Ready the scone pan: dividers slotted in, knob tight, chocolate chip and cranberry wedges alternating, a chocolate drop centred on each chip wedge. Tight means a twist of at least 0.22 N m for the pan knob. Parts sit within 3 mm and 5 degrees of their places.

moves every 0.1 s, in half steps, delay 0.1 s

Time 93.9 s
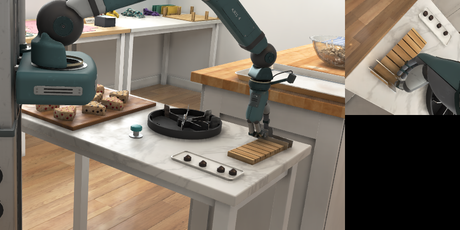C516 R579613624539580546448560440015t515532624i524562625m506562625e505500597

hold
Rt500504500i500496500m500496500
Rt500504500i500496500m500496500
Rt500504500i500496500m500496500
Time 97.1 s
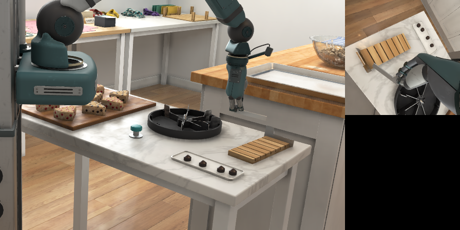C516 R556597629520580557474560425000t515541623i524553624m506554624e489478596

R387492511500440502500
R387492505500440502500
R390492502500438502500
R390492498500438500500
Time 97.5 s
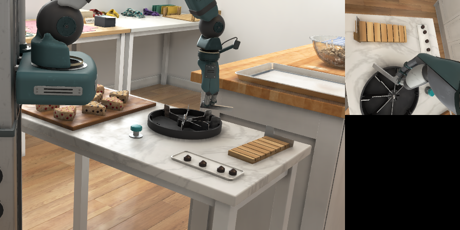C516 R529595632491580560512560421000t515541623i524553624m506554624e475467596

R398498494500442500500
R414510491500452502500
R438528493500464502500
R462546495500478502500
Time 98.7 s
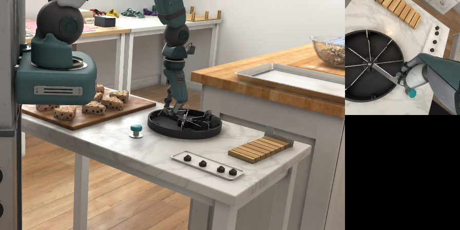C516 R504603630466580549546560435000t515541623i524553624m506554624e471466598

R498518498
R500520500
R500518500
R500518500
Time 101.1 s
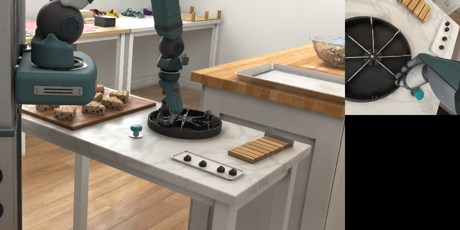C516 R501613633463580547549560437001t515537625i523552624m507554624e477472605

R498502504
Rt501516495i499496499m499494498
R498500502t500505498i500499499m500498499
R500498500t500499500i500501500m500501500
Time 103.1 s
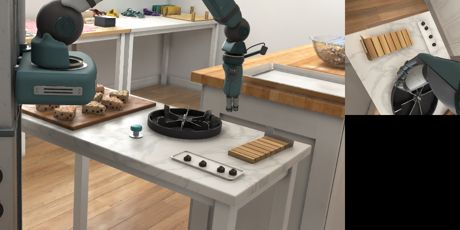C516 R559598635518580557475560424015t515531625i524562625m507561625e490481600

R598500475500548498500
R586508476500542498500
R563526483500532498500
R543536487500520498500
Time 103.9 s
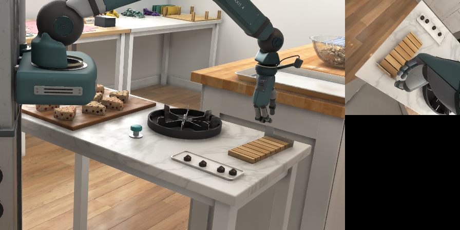C516 R583603629539580545448560439015t515531625i524562625m507561625e504498598

R500504500
R506516506500502498500
R509528513
R509534513500502500500
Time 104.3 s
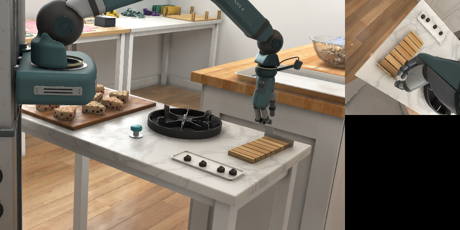C516 R584605629540580545448560440015t515531625i524562625m507561625e504499599

R505534508
R502532502
R500530500
R500518500
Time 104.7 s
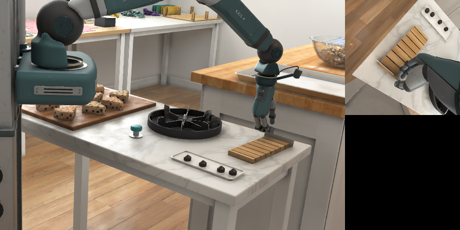C516 R585613631540580545447560440015t515531625i524562625m507561625e506506600

hold
hold
hold
hold
Rt500506499i500496500m500496500
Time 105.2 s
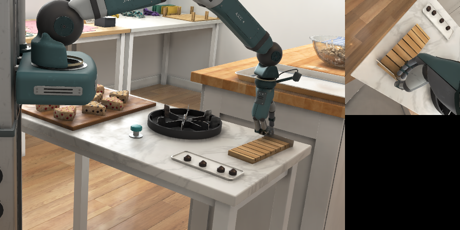C516 R585613631540580545447560440015t515531625i524562625m507561625e507506600

hold
Rt500506500i500496500m500495500
Rt500504500i500496500m500495500
Rt500499500i500496500m499500500
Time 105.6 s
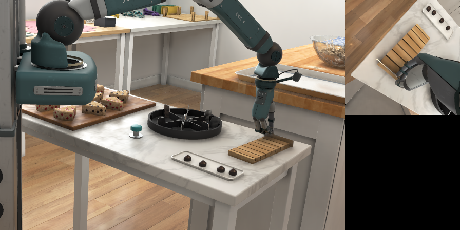C516 R585613631540580545447560440006t515536624i524558625m507557625e507506600

Ri500496500m500501500
Rt500502499i499500500m500498499
Rt501508498i499499499m500496499
R500500500500500498500t501511497i499498498m500494498
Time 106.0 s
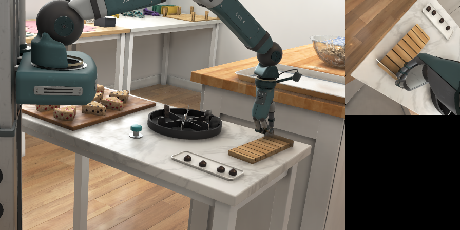C516 R585613631540580545447560440006t515536624i524556626m507557625e507506600

R498500500505500490500t501509498
R496500500508500481500i500497499m499495498
R496496502507500483500
R498490502t500505498
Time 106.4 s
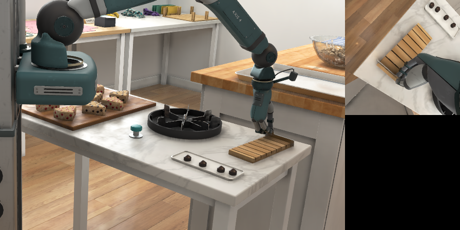C516 R585613631546575548453566442002t515539624i524556625m507556625e505503600

R498488500t500506498
R498488496
R498492496
R498496498
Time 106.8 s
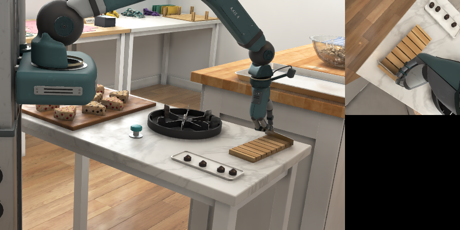C516 R584611630548574548454568443001t515539624i524555625m506555625e504500599

hold
hold
R498492498
R496482496500500502500t500511496i499495498m500494497
R496466496495500512500t500517493i498492497m500491495
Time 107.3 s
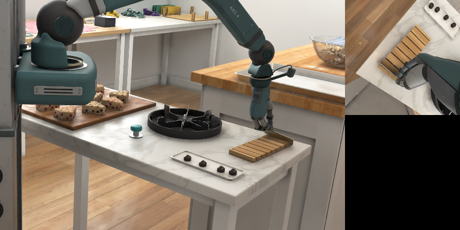C516 R584610630548574548454567443001t515539624i524555625m506555625e504499599

R494454498492500519500
R477450510495496516500t500515494i498492497m499493497
R454454525498492506500
R427464537500488502500
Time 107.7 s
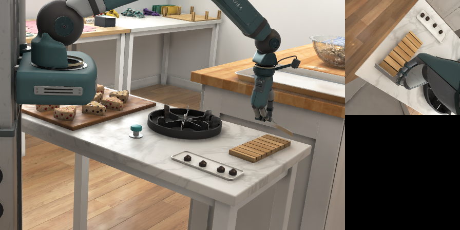C516 R582603630540579546448561440000t515541623i523555625m507553624e502497599

R408478543500484500500m500493496
R396488544500482500500
R388492544500480500500
R383492539500480502500
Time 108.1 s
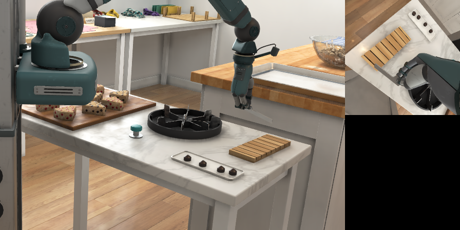C516 R564597639535579549454561435000t515541623i523555625m506553624e492485602

R381494533500478502500
R382494527500478500500
R380492521500478500500
R379492515500478502500
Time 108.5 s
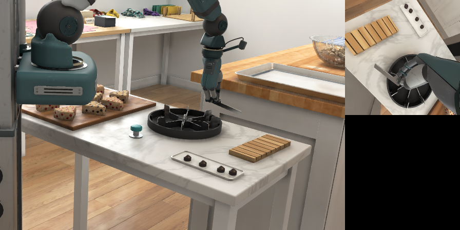C516 R539596646528579554465561429000t515541623i523554625m507553624e480474605

R379492507498478502500
R380494501500478502500
R382496495500478500500
R396506490500480500500
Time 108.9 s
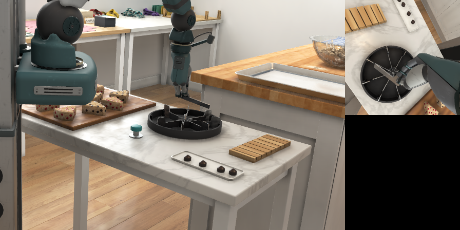C516 R514594648519580558476561424000t515541623i523554625m507553624e467466604

R419520490498482502500
R448540492498488502500
R470552496500494500500t499514495
R488538497500498500500
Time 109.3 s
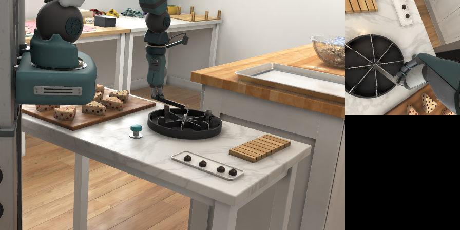C516 R496598647511580559485560422000t515541623i523554625m507553624e461464605

R496514498
hold
hold
R502498498
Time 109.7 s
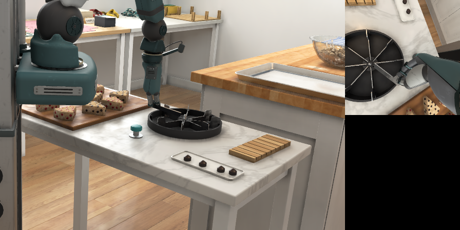C516 R495603646511580559486560422000t515541623i523555625m507553624e463466608

hold
R502506498
R500514498
R500520500500494500500
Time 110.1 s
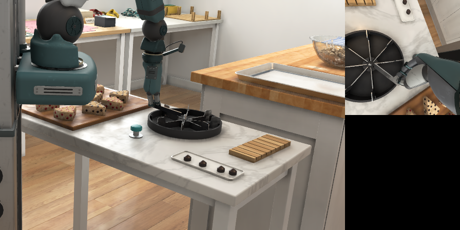C516 R495603646511580559486560422000t515541623i523555625m507553624e463466608

R498520500500488500500
R496522500500486500500
R496522500500486500500
R500516500500490500500
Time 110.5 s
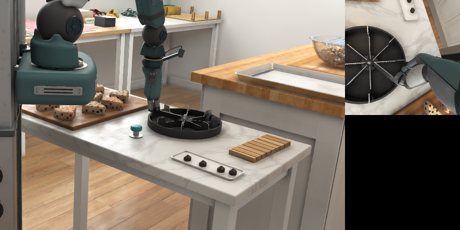C516 R494608646506580560492560421000t514541623i523554624m507553624e466469611

R504506500
R506502500
R506502500
R504506500500498500500
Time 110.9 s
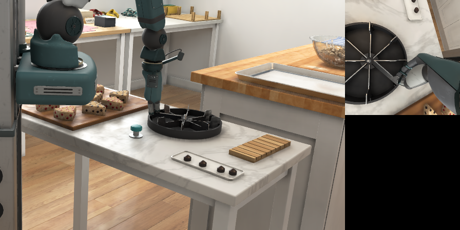C516 R494610646504580560494560420000t514541623i523554624m507553624e467470611

R500508502500496500500
R500506506500496500500
R501500510500496500500
R501496514500494500500
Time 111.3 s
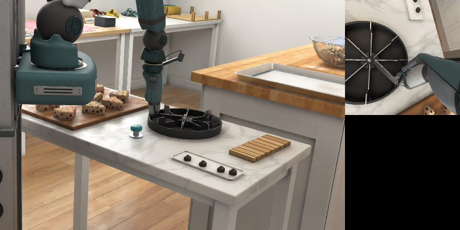C516 R494611647503580560496560420000t513541624i523554624m507553624e467470612

R501496516
R501498514500496500500
R501500514
R501506514
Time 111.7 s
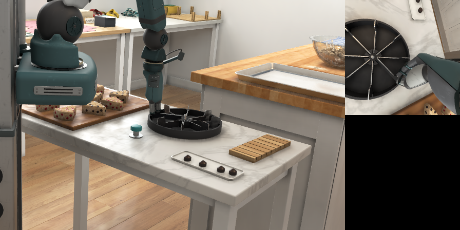C516 R495610649501580560498560420000t514540624i523554624m507553624e467471613

R501512514t501516493
R501516512
R503516512
R501512510t501518493i499495498
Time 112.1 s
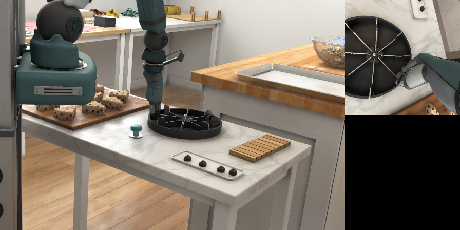C516 R494612651501580560498560420000t514538624i523553624m507554624e468472615

R501506508
hold
hold
R502500504t500510497i500497499m499496499
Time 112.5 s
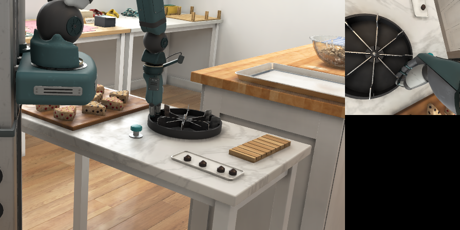C516 R494613651501580560498560420001t514537624i523553624m507554624e468473616

R502498502t501500500i500500501m500499500
R502490502t500498500i500502500m500502500
R502482500t500496500i500504500m501504500
R501466492t500489499i501512500m500512500
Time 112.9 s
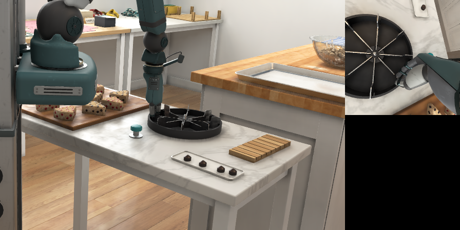C516 R495612651501580560498560420004t515536625i523555625m507554624e468473615

R497454482500504500500t500488500i501514501m500514501
R494452467500506500500
R493456457500508500500
R492462445500510500500i500502500m500502501
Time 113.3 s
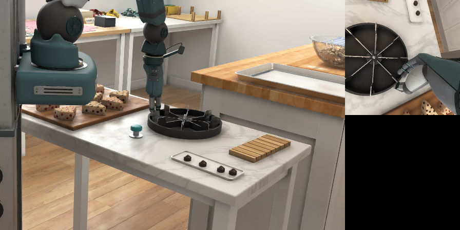C516 R494603647503580560496560420029t514524625i524568625m507568625e462465606

R490468443500510500500
R493480461t501500500
hold
hold
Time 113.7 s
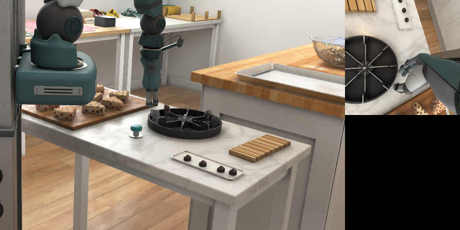C516 R493597637506580560492560421031t515523625i524569625m507569625e459461599

hold
R549500512502468496500t500495500i500506500m500506500
R597500521505434492500
R625502524505416488500
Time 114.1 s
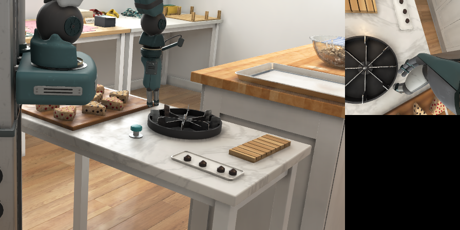C516 R496597639502579561499561421032t515523625i524570625m507570626e460461600

R623500521503414486500
R621498517501414484500
R621498513499414484500
R622498507497414484500
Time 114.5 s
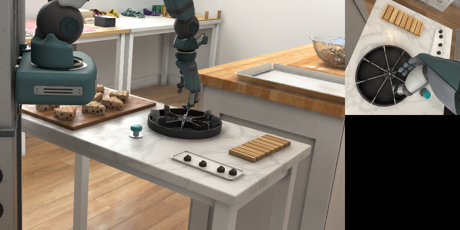C516 R522598643470580552554559440041t515519625i524575625m507575625e476470601

R620496503495414482500
R616496499493414481500
R615498495491416481500
R613498491490416479500
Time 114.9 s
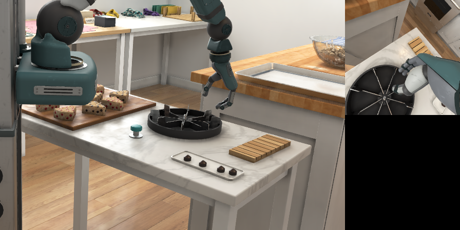C516 R543597643456585529583551475042t515519625i524575625m507575625e485477601

R612498484488416479500
R610498480486418479500
R608498476484418479500
R603500470482420479500
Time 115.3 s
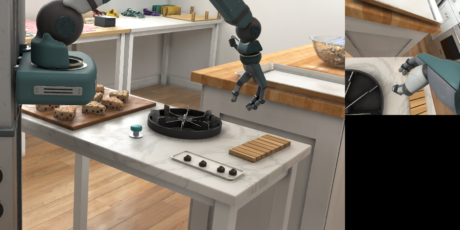C516 R566597639461592495589539524042t515519625i524575625m507575625e495487601

R597504467479422480500
R583516468481434483500
R566530473485448485500
R542546481491466489500
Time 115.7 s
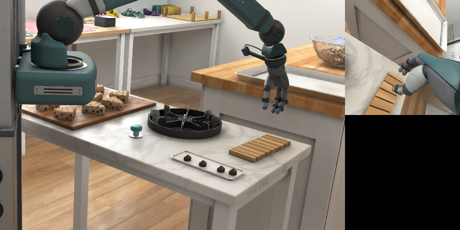C516 R586598632484593467570534562042t515519625i524575625m507575625e503499600

R521554490494482494500
R506540496
R502516498
hold
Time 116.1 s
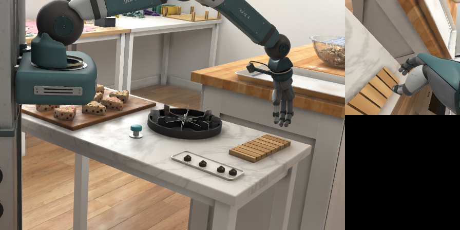C516 R593608629494592461561535572042t515519625i524575625m507575625e507508600

hold
R496524500
R494546500
R492552497
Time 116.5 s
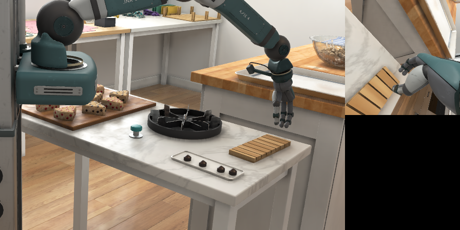C516 R593609629495592461561534572042t515519625i524575625m507575625e508508600

R496542498
R494526496500498500500
R493510491
R487500485
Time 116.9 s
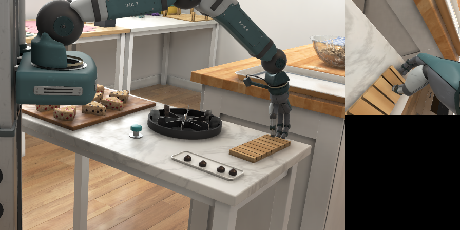C516 R591618628494592461561534572042t515519625i524575625m507575625e509513600

R482498479500500498500
R480498476i500499500
R478500474i500498500m499499500
R478500474498500500500
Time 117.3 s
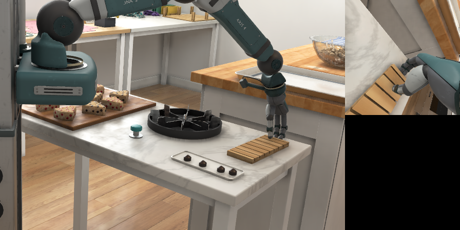C516 R588618625496592460561534572042t515519625i524576625m507576626e508508599

R480500474
R484500479
R489498485i499498500
R496496496
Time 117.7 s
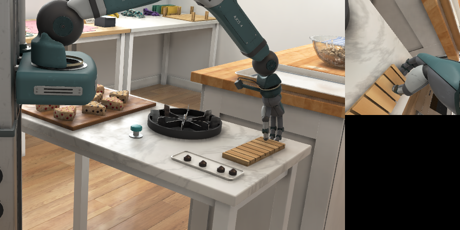C516 R584618620496591460561534572042t515518625i524576625m506575626e507504597

R502490504
R506474506i500498500
R506456504i501500500
R502440502
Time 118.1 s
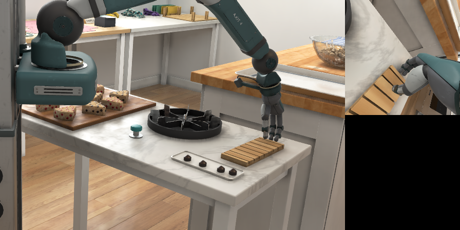C516 R584616620496591460561534572041t515518625i523574625m506575626e506502596

R500436500i500501500
R500456500
hold
R500500500
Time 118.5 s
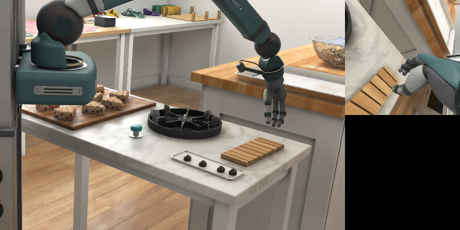C516 R584604620496592460561534572041t515518625i524575625m506575626e503496595

hold
R500494500
R500472500
R500450500
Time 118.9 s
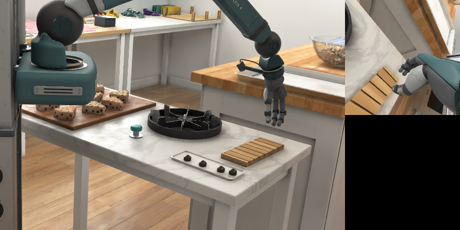C516 R584604620496591460561534572041t515518625i524575625m506575626e503495595

R500458500
hold
hold
hold
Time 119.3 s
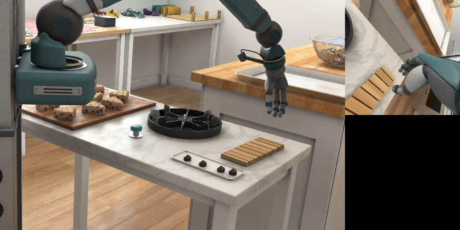C516 R584597620496591460561534572041t515518625i524575625m506575626e501492595

B500500501
B498500505
B495500513
B490500522
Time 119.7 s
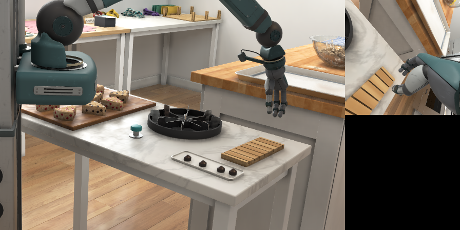C516 R584597621496591460560534572041t515518625i524575625m506575626e500492595

R498498502 B486500531
B481500538
B478499545
R498498500 B475499552
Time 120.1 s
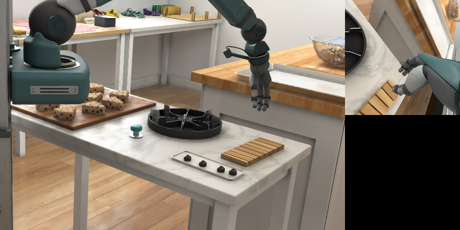C516 R573597636500591460553534578041t515518625i524575625m506575626e492492602

R498498500500498500500 B472499558
R498500500 B470499563
R498500500 B467499569
B466498574
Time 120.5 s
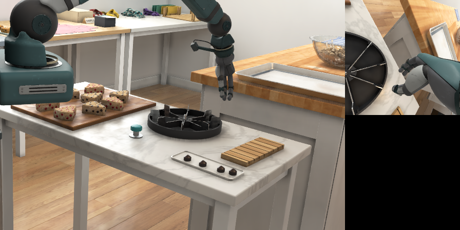C516 R546597660508591460537535586041t515518625i524575625m506575626e474492612

B465498578
B464498581
R500500500 B464498580
B464498582
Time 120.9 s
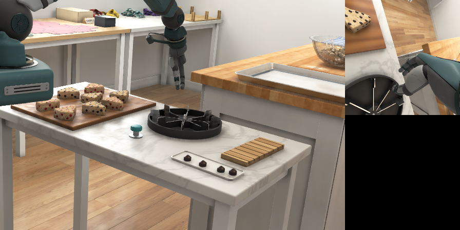C516 R508597683517591463516535592041t515518625i524575625m506575626e448492619

B465498581
B466498577
B468498574
B471498568
